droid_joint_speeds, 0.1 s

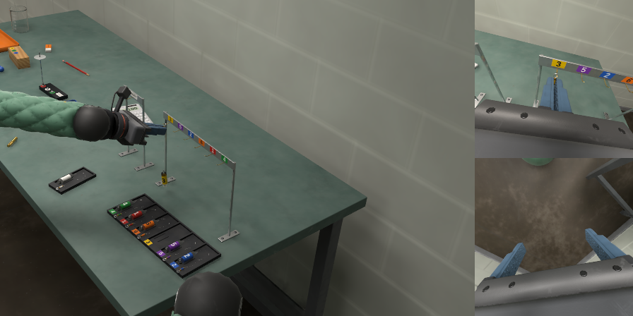R joints 110 28 -86 108 -69 97 -98, 641 23 213, 0 0 -100, 0 100 0, 110. L joints 64 124 -64 125 40 -45 -106, 482 839 200, 71 59 -37, 64 -77 0, 3. Torso joints 477. Camera 644 -521 998, 3 84 -54, 100 1 7

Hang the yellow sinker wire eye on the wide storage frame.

[0.00, 0.00, 0.00, 0.00, 0.00, 0.00, 0.00, 0.00, -0.01, -0.01, 0.01, -0.01, 0.02, 0.00, -0.01, 0.88, 0.000]
